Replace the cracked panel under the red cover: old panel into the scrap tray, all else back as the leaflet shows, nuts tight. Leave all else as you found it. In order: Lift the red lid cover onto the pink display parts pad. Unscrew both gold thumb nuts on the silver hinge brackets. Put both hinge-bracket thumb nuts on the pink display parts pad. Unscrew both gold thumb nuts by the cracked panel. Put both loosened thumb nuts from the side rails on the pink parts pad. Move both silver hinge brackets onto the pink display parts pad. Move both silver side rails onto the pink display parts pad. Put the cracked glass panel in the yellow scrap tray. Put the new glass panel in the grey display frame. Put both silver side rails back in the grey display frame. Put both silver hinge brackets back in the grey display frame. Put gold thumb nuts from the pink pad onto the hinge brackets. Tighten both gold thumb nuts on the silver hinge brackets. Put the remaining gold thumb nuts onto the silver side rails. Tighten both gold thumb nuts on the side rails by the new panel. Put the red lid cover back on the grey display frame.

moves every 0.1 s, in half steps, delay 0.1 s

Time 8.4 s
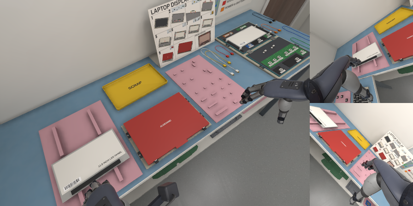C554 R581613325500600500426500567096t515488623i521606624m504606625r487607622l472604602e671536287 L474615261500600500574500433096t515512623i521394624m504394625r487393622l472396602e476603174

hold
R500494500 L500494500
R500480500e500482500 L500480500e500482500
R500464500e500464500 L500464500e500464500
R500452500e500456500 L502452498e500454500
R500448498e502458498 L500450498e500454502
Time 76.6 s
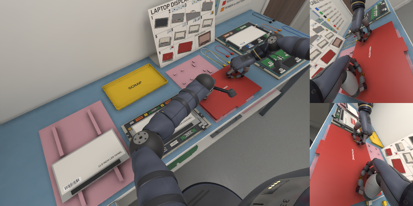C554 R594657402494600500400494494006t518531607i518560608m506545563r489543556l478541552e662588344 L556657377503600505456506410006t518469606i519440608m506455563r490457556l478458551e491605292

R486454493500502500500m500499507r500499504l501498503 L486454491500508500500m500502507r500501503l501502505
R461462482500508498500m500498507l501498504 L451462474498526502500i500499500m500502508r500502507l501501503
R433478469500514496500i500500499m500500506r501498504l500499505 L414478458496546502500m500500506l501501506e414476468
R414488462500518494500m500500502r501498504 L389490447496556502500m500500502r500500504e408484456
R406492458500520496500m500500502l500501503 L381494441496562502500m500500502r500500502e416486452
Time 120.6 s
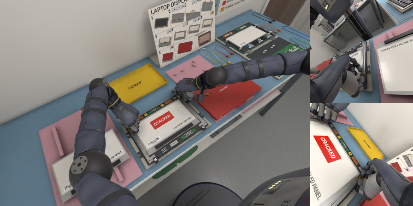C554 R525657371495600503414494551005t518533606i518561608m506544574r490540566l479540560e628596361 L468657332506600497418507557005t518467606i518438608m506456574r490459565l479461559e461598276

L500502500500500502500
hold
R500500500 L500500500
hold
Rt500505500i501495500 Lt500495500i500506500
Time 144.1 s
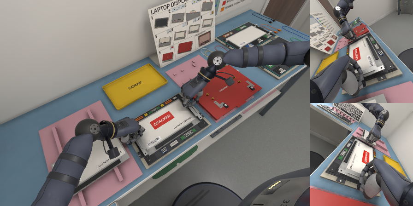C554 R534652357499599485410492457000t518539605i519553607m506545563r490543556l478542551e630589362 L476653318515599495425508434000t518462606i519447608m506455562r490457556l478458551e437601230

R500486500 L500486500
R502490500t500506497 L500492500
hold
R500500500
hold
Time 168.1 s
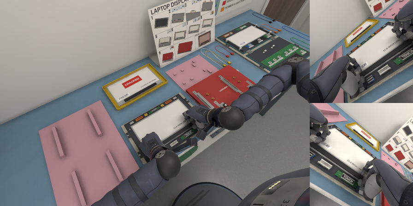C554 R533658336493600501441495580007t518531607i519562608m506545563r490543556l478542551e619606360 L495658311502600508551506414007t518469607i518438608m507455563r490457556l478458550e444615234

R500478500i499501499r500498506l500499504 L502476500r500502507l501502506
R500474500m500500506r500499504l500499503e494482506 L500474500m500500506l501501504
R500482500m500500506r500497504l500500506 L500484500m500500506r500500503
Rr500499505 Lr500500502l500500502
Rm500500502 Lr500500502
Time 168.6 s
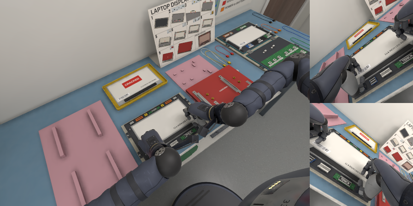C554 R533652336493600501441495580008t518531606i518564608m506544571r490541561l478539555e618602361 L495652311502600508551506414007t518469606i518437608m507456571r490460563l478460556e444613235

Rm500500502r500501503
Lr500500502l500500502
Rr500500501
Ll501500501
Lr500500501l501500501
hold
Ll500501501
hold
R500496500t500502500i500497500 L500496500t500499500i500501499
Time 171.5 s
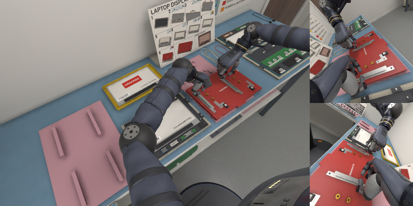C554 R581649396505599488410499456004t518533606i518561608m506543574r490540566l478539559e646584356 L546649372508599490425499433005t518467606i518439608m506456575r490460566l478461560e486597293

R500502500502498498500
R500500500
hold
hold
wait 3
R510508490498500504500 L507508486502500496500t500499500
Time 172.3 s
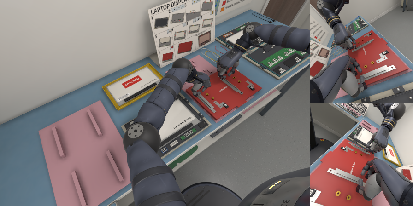C554 R582650397506599489411500453004t518533606i518561608m506543574r490540566l478539559e645584357 L547650373508599490424500435005t518467606i518439608m506456575r490460566l478461560e489597294

R521518479496502508500t500505498i500496498m500500499r500500498 L513518473506500494500t500495498i500505498m500500499r500500499l501500499
R525522475494502508500t500503500i500497500m500501500r500500499 L515522467508500492500t500497500i500503500m501500500r500501500l501500500
R523520475494502508500t500505498i500495498m500500499 L515520469506500492500t500495498i500505498m500500499r500500499l500500499
R513520483t500500501i500500501m500500501r500500501 L509520482504500494500t501490495i502509495m500500497r500500497l500500498
R506518494t500502499i500496499m500500499r500501500 L504520492t500501500i500501500m499500500r500499500l500499500
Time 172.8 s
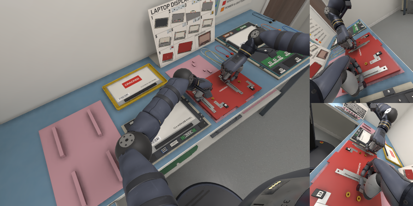C554 R586654392500599485411493455000t518536605i518558607m506544574r490540565l478539559e650586353 L550654367513599494424506435000t518464605i518442607m506456574r490460566l479461559e483603289

R500516500t500499501i500501501m500500501r500500501 L500514498t501497499i501504499m500500499r500500499l500499499
R500512500t500499501 L500510500t500505503i499495503m500500502r500500502l500500502
Rm500500501 Lt499505504i499496502
R500502500 Lt499507505
Ri500502501 Lt498507506
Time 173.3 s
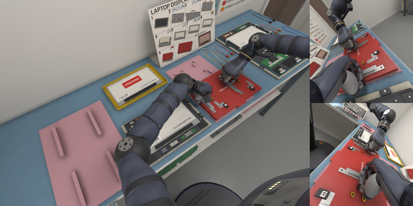C554 R587658391499599485411493455000t518537605i519557607m506543575r490540566l478539559e650587353 L551657367515599495424508436000t518460602i519443607m506456574r490460565l478461559e482605288

Ri499502501 L498508500t499508507
Rt500498501 Lt499508507
L496510498t499509507
Rt499498502 L494512498t499510507
L494512496
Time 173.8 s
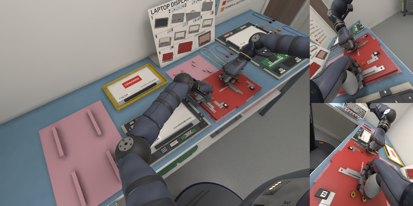C554 R587657391499599485411493455000t518537606i518558607m506543575r490540566l478539559e650587353 L551656367515599495424508436000t518461604i518442607m506456574r490460566l478461560e482605288

Rt499498502i499501502 L494512496t499511507
Rt500497502 Lt500504503
L500504502t500500499
Lt500499499
Lt500499499
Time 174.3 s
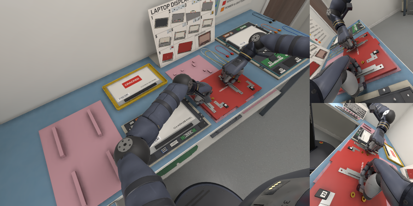C554 R587657391499599485411493455000t518536606i518558608m506543575r490540566l478539559e650587353 L550658366515599495424508436003t517467609i518442607m506456574r490460566l478461560e482605288

Lt500498499i500500501
Lt500498499
Rt499502501i500496500 Lt500496499i500503501
Rt500504500i501495500 Lt500495499i500504501
Ri501494500 Lt500501500i500504501
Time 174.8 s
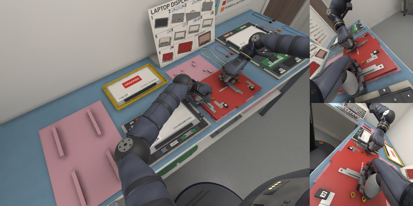C554 R587657391499599485411492455000t518536607i518558608m506543575r490540566l478539559e650587353 L550658366515599495424508436000t517465607i519443607m506456574r490460566l478461560e482605288

Rt500501500i501495500 Lt500501499i500504500
Rt501503497i501496497m500500499r500500499 Lt501496496i501503498r500500499l501500499
Rt501508494i501493494m500500497r500500497l501500498 Lt501489494i501506496m500500497r500500497l501500497
Rt502513492i502490492 Lt502485492i502509494
Rt502512493m500500497r500500497l501500497 Lm500500497r500500497l501500497
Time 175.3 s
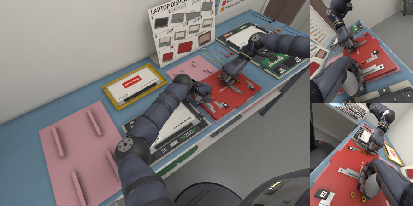C554 R587657391499599485411493455000t518538606i519553607m507543573r490540565l479539559e650587353 L550658366515599495424508436000t517465606i519446607m506457573r490460565l479461559e482605288

Rt502513493m500500497r500500497 Lt502485492i502511494m500500497r500500497l501500497
Ri502489493m500500497r500500497l500500498 Lm500500497
R500502500m500500497r500500497l500500498 L500500502m500500497r500500497l500500498
R500500500 Lm500500497r500500497l500500498
R500498500m500500497r500500497l500501498 L500498500
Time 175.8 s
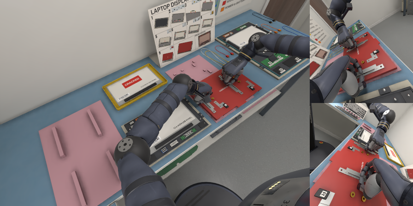C554 R587657391499599485411493455000t518539606i520553607m507543569r490540561l479540555e650587353 L550658366515599495424508436000t518465607i520446607m506456569r490460561l479461555e482605288

R500494500 L500494500m500500497r500499498l500499498
R500492500m500500497r500501498l500501498 L500492500
R500492500 L502490500
R500490500m500501498r500501499l500501498 L500490498i501511493m500499498r499499499l500499499
R500488500 L500488498
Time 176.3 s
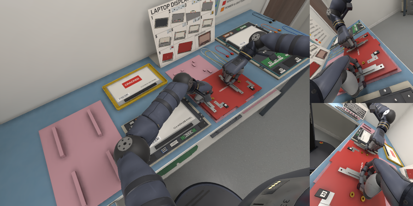C554 R587656391499599485411493455000t518539606i520553607m507543565r491540558l478541552e651586353 L550656366515599495424508436000t518464607i520446607m506456564r491459558l479460552e482604288

R500486500m500501498r499501499 L498488500
R500486498 L500486500r500499499l500499499
R500486498 L500486500
Rr500502499
hold
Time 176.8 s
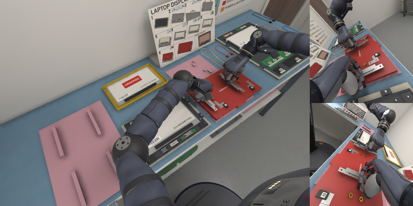C554 R587653391499599485411493455000t518539606i520553607m507545563r490541557l478542551e652585352 L550653366515599495424508436000t517464607i519445608m506455563r490458556l478458551e481603288

hold
L502508500
L502516500
L502516500
L500512500
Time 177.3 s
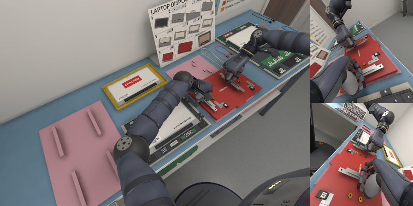C554 R587653391499599485411493455000t518539606i520553607m507545562r490543556l478542551e652585352 L550655366515599495424508436000t517464607i519445608m506455563r490458556l478458551e482604288

L500510500
L500508500
L500506500
L498506500
hold
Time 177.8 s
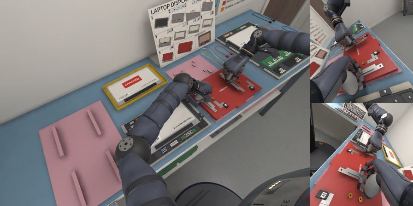C554 R587653391499599485411493455000t518539606i520553607m507545562r490543556l478542551e652585352 L551657367515599495424508436000t517464607i519445608m506455563r490458556l478458551e482605288

hold
Lt502489494i502509495r500499500
L500500500500498500500t501496498i501503498e496492502
L500500498500500500500t500501500i500499500r500501500
R500498500 Lt500503500i499498500r500501500
L500500500t500504500i499496500
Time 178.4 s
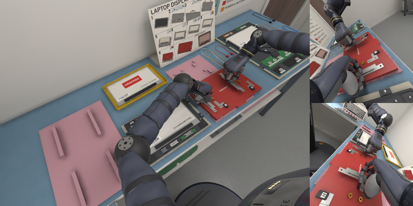C554 R587653391499599485411493455000t518539606i520553607m507545562r490543556l478542551e652585352 L550657367515599495424508435000t517465607i519445607m506455563r490457556l478458551e482604288

Lt500505500i499496500
L500494500t500502500i499496500m500500501r500500501l500500501
L500488500m500501505r500500503l500501504
L500478500t500499499i500498500m500502507r500501504l501503504
L498468502500500502500t500499499m500501507r500501507l500501504
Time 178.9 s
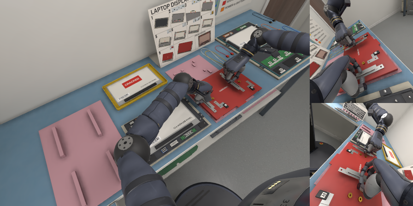C554 R587652391499599485411493455000t518539606i520553607m507545562r490543556l478542551e652585352 L550656367515599495424508436006t517469607i518440608m506456564r490458557l478459552e482604288

L491462518496500506500m500500506
L483466533492502508500t500499500m500499504r500501504l500500502
L485486533492504508500m500500502r500500502
L491508522m500500502r500500502l500500502
L494510510498500502500l500500502
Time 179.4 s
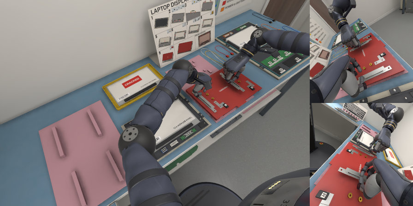C554 R587652391499599485411493455000t518539606i520553607m507545562r490543556l478542551e652585352 L548649371510599491423502436005t517468606i518439608m506457573r490460564l478460556e487598293

hold
Ll501501502
hold
hold
hold
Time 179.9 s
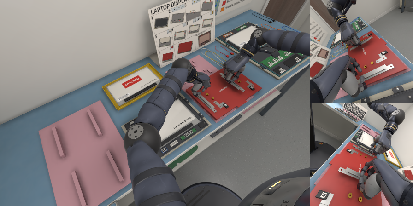C554 R587652391499599485411493455000t518539606i520553607m507545562r490543556l478542551e652585352 L547650373508599490423500437004t517467607i518439608m506457574r490460566l479461559e489598293

L500500500
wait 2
L507508488504498498500t500497500i500503500
L513518473506494494500t500497499i500503499m500500499r500500499l500500499
L513522467506492492500t500497500i500503500m500499500r499500500l500499500
L513522469506492492500t501497498i501503498m500500499r500500499l500500499
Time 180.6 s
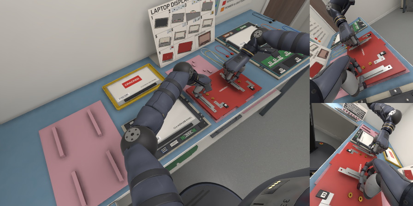C554 R587653391499599485411493455000t518539606i520553607m507545562r490543556l478542551e652585352 L549652371510599492424503435001t517465606i518441608m506457574r490460566l479461559e486600291

L509520482t500499500i500501500m500500501r500500501l500500501e481512485
L504518494t500498499i500503499m500500499r500500499l501500500
L502514500t499501501i499499501m500500501r500500501l500500501
L500512500t500498499i500503499m500500499r500500499l500500499
Lt500502501i500499501m500500501r500500501l500500501
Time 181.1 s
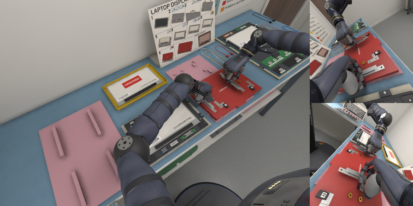C554 R587652391499599485411493455000t518539606i520553607m507545562r490543556l478542551e652585352 L551657367514599495427507432000t518463606i519443607m506457573r490460566l479461559e482604288

Li500499501l501500500
Li500497502
L500504500500500500500i499497502
Lt500498502i500502502
L498504498t500497501i500504501
hold
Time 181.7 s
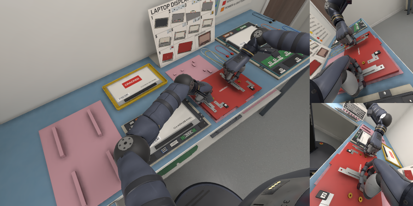C554 R587652391499599485411493455000t518539606i520553607m507545562r490543556l478542551e652585352 L551657367515599495427508432000t518462606i519443608m506457574r490460566l479461560e482604288

Lt500502500i501505500
Lt500497498i500503498m500500499r500500499l500500499
Lt501492495i501507495m500500497r500500497l500500497
Lt502487492i502509493
Lt502487493m500500497r500500497
Li502510494m500500497r500500497l501500497
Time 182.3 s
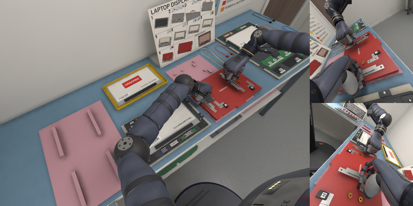C554 R587652391499599485411493455000t518539606i520553607m507545562r490543556l478542551e652585352 L551658367515599495427508433000t518461605i519447607m507457571r490460563l479461557e482604288

L500502500m500500497
Lm500500497r500500497
L500500500i502511493m500500497r500500497l500500498
L500498500
L500496500m500500497r500499497l500499498
L500494500
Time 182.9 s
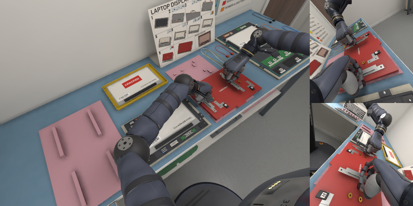C554 R587652391499599485411493455000t518539606i520553607m507545562r490543556l478542551e652585352 L551657367514599495427507433000t518461606i519446607m507457567r490460560l479461554e482604288

L500490500
L498490500m500499498r499499499l500499499
L498488498
L500486498
Rt502512492 L502486500m500499499r500499499l500499499
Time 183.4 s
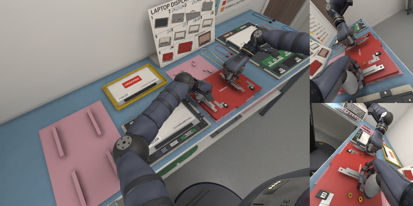C554 R587652391499599485411493455000t518539606i520553607m507545562r490543556l478542551e652585352 L550655367514599495427507432000t517461606i519446607m507456563r490459557l479459552e481603288

L500488500
L500492500
L500496500
hold
hold
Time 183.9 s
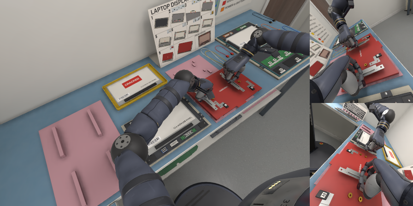C554 R587652391499599485411493455000t518539606i520553607m507545562r490543556l478542551e652585352 L551653367514599495427507432000t517461606i519446607m507455562r490458556l478458551e481602289

R486488491 L481488487
R469478481 L459478472
R450482468 L430484455e428492457
R436494457 L407494440500502498500e415496442
R426500451 L395500431
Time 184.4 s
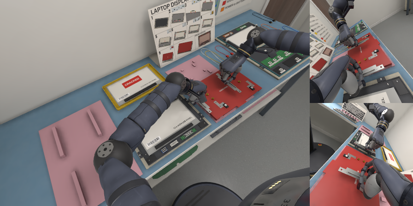C554 R579650386499599485411493455000t518539606i520553607m507545562r490543556l478542551e651585353 L540650360514599496427508433000t517461606i519446607m507455562r490458556l478458551e471601284

R422500450e479500513 L393500427498502500500
R422498450e471498517 L391500427
R424498449500500500500 L391500427498504500500
R424500447 L391502427
R422500448 L391502427498502498500e450496408
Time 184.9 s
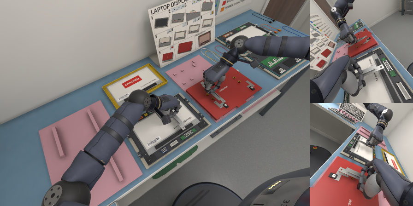C554 R558650373500599485411493455000t518539606i520553607m507545562r490543556l478542551e645585356 L510649340514599495425508434000t517461606i519446607m507455562r490458556l478458551e449601261

R424500449498500500500 L389502429496502498500e458490410
R426500451 L393502431e466490413
R432502455500498500500 L403502436498502500500
R442506461 L417506444
R461516476e464504510 L444516465498502500500
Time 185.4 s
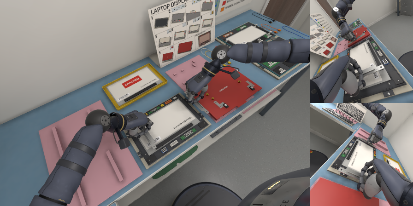C554 R537650360501599484412494454000t518539606i520553607m507545562r490543556l478542551e633587361 L482650322515599494425507435000t517461606i519446607m507455562r490458556l478458551e438599236

R481526487 L473526481
R494518496 L492520494
hold
L500500500
hold
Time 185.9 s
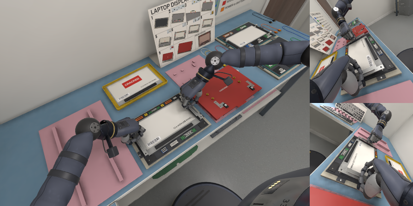C554 R533654357501599484412493454000t518539606i520553607m507545562r490543556l478542551e628589363 L476654318515599493424507435000t517461606i519446607m507455562r490458556l478458551e437600231

hold
hold
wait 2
R500502500502500498500 L498500500504500498500
R500504502 L498502500506500496500
R500504500 L498504498504500496500
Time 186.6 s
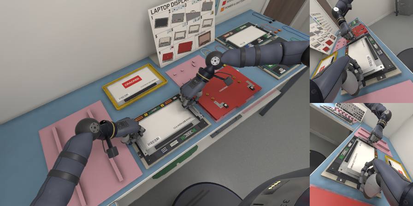C554 R533654357501599485411494454000t518539606i520553607m507545562r490543556l478542551e628589363 L476654318515599494424508435000t517461606i519446607m507455562r490458556l478458551e437601230

R500506500 L500504500
R500506500 L502504500
R500504500 L502504500
R500504498 L500504500
R500504498 L500504500
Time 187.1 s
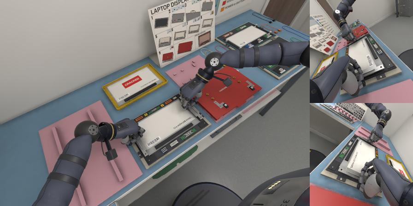C554 R533655357501599485411494454000t518539606i520553607m507545562r490543556l478542551e627589363 L476655318517598496424510436000t517461606i519446607m507455562r490458556l478458551e438602230

R500504500 L500504500
R502504500 L500504500
R502504500 L500504500
R502504500t503512492i501489493 L498504498
R502504502 L498504498
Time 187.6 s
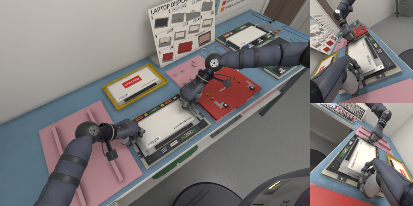C554 R534657357501599485411494454000t518539606i520553607m507545562r490543556l478542551e627590362 L476656318517598496424510436000t517461606i519446607m507455562r490458556l478458551e438602230

R502504502 L498504500
R502504502 L500504500
R502506502 L500504500
R500506502 L500506500
R500506502 L502508500
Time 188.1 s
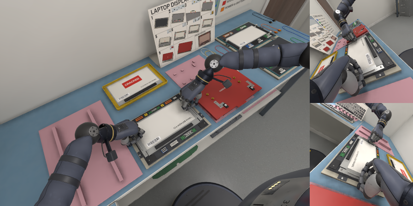C554 R534658357501599485412494454000t518539606i520553608m507545562r490543556l478542551e627590362 L475657318517598496424511436000t517461606i519446607m507455562r490458556l478458551e438603229

hold
hold
L500506500
L500504498
L498504498
hold
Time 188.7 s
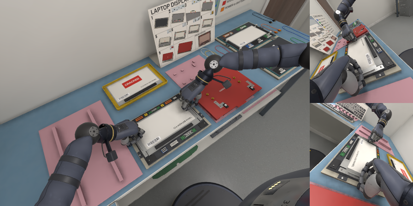C554 R534658357501599485412494454000t518539606i520553608m507545562r490543556l478542551e627591362 L475657318517598496424511436000t518461606i519446607m507455562r490458556l478458551e438603229

L498506500
L500506500
hold
L502506500
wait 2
L502504500
L502500500
L502496500
L500494502
L500492502
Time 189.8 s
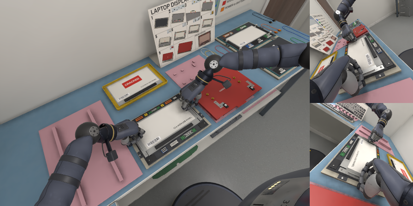C554 R534658357501599485412494454000t518539606i520553608m507545562r490543556l478542551e627591362 L476657318517598496424510436000t517461606i519446607m507455562r490458556l478458551e438603229

L500490502
L500490500
L502492500
L502492500
L500492502
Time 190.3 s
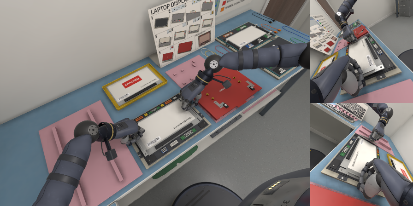C554 R534658357501599485412494454000t518539606i520553608m507545562r490543556l478542551e627591362 L476654318517598496424511436000t517461606i519446607m507455562r490458556l478458551e438602229

hold
hold
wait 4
L502502500496502496500
L502504502492504494500
L502506502
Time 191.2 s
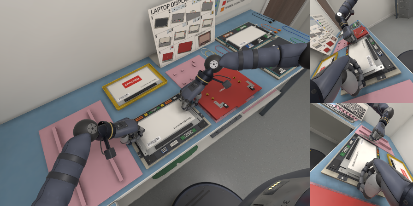C554 R534658357501599485412494454000t518539606i520553608m507545562r490543556l478542551e627591362 L476654318519598493424511436000t517461606i519446607m507455562r490458556l478458551e438602230

L500506502
L500506500
L500506500
L500506502e498494502
L500504502
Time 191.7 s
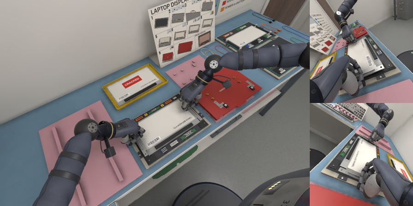C554 R534658357501599485412494454000t518539606i520553608m507545562r490543556l478542551e627591362 L476656318520598492423510437000t517461606i519446607m507455562r490458556l478458551e438603232

L500504500
L500504500
L500504500
L498504500
L498504498
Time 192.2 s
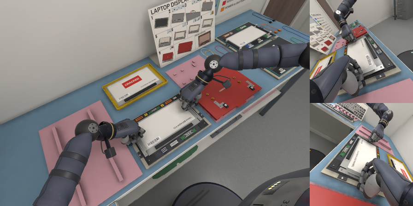C554 R534658357501599485412494454000t518539606i520553608m507545562r490543556l478542551e627591362 L476657318520598492423510437000t517461606i519446607m507455562r490458556l478458551e438602232

L498504498
L498506500
L498506500
L500506500
hold
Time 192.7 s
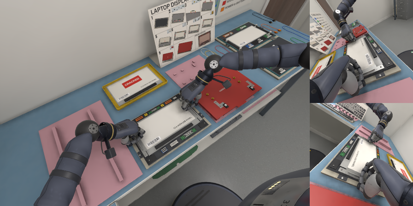C554 R534658357501599485412494454000t518539606i520553608m507545562r490543556l478542551e627591362 L476658318520598492423510437000t517461606i519446608m507455562r490458556l478458551e438603232

hold
L500502500
hold
hold
Rt502509495i501491494 Lt502491495i502508495r500499500
